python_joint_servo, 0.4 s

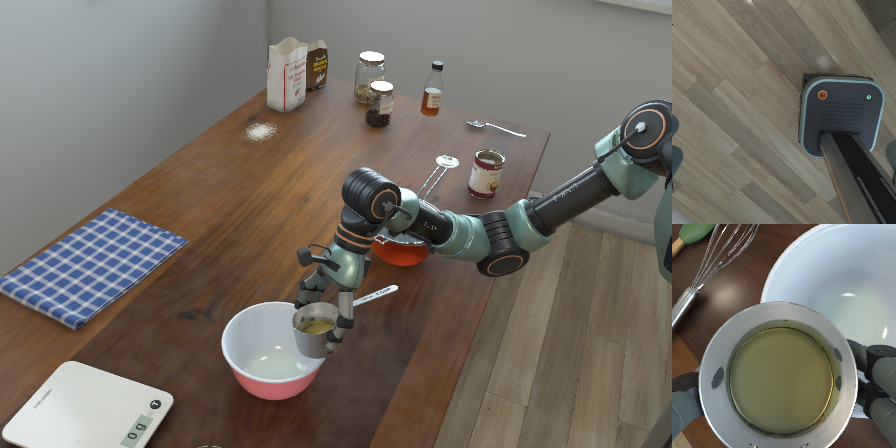R joints 26 20 100 -147 101 -85, 597 -289 162, 39 21 -90, 10 -98 -19, 71, tips 0 -48 145, 12 40 146, -12 41 146. L joints 13 121 139 -59 77 -48, 314 326 345, 0 0 -100, 0 -100 0, 126, tips 0 75 145, 12 -74 147, -12 -74 147. Torso joints 681. Camera 871 367 899, -32 -74 -60, -93 35 7
right.servo_j([0.457, 0.350, 1.742, -2.566, 1.758, -1.485])
right.gripper.move(0.071)
right.move_thumb(0.000, -0.048, 0.145)
right.move_index(0.012, 0.040, 0.146)
right.move_middle(-0.012, 0.041, 0.146)
left.servo_j([0.228, 2.105, 2.423, -1.034, 1.343, -0.844])
left.gripper.move(0.126)
left.move_thumb(0.000, 0.075, 0.145)
left.move_index(0.012, -0.074, 0.147)
left.move_middle(-0.012, -0.074, 0.147)
torso.move(0.681)

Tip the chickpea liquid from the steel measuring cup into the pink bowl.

right.servo_j([0.518, 0.362, 1.640, -2.474, 1.792, -1.385])
right.gripper.move(0.056)
right.move_thumb(0.000, -0.023, 0.142)
right.move_index(0.012, 0.020, 0.143)
right.move_middle(-0.012, 0.021, 0.143)
left.servo_j([0.228, 2.104, 2.423, -1.034, 1.344, -0.844])
